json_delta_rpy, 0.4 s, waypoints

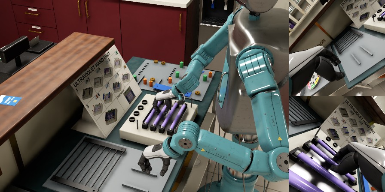R 392 -46 85, 9 -2 -100, 96 -26 9, 12, tips 15 33 124, 24 60 126, 6 60 125. L 349 441 203, 0 0 -100, -98 18 0, 30, tips 15 -24 124, 23 -69 125, 7 -70 125. Base. Camera 227 1266 1070, 15 -81 -56, -99 -17 -2

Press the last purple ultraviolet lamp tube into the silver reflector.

{"right": {"position": {"x": -0.5, "y": -1.4, "z": 27.5}, "grip": 0.17, "thumb": {"thumb_x": 0.0, "thumb_y": -1.0, "thumb_z": 0.0}, "index": {"index_x": 0.1, "index_y": 2.8, "index_z": 0.0}, "middle": {"middle_x": 0.0, "middle_y": 2.0, "middle_z": 0.0}}, "left": {"position": {"x": -0.4, "y": -0.1, "z": 0.1}, "thumb": {"thumb_x": 0.2, "thumb_y": -0.8, "thumb_z": -0.1}, "index": {"index_x": -0.1, "index_y": -0.2, "index_z": 0.0}, "middle": {"middle_x": 0.0, "middle_y": -0.1, "middle_z": 0.0}}}
